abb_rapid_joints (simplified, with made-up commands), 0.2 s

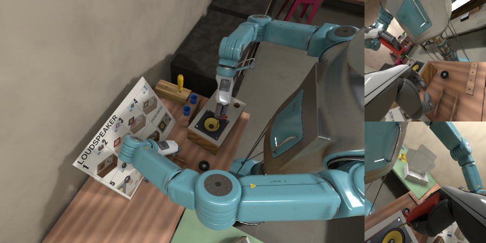R joints 74 31 -68 115 89 -70 -14, 360 -8 1104, -1 2 -100, -5 100 2, 35, tips 18 19 124, 23 70 126, 4 70 125. L joints 95 26 -120 53 -34 82 64, 502 201 1003, 0 0 -100, 63 78 0, 5, tips 17 -33 107, 18 -61 108, 6 -44 74. Torso joints 400. Base. Camera 378 436 1734, 15 -48 -87, -95 -30 0
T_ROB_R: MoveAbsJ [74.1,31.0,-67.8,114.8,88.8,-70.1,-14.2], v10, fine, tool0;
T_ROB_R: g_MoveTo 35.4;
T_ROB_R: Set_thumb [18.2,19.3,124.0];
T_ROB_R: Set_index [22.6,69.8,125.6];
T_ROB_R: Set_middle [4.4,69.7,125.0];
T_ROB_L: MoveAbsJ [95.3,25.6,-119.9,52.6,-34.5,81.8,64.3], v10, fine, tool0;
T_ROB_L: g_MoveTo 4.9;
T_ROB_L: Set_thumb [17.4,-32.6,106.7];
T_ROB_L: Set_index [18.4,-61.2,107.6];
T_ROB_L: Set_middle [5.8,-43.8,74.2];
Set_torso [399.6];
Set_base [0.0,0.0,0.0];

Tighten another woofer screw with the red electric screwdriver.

T_ROB_R: MoveAbsJ [73.2,39.0,-65.4,115.7,90.0,-69.6,-15.1], v300, fine, tool0;
T_ROB_R: g_MoveTo 20.4;
T_ROB_R: Set_thumb [21.1,56.2,111.6];
T_ROB_R: Set_index [20.5,44.4,116.5];
T_ROB_R: Set_middle [4.6,54.7,118.9];
T_ROB_L: g_MoveTo 4.4;
T_ROB_L: Set_thumb [18.2,-33.0,106.6];
T_ROB_L: Set_index [18.3,-61.1,107.5];
T_ROB_L: Set_middle [5.7,-43.9,74.3];
